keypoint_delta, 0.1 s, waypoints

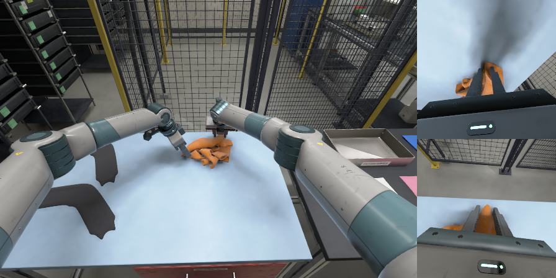R 59 678 747, 4 88 47, 100 0 -8, 39. L -98 667 615, 30 94 17, -49 0 87, 22. Base. Camera 1544, 0 69 73, 100 0 0

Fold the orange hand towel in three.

R501501498510501498490501499 L502500501504500492494501509 B500500500
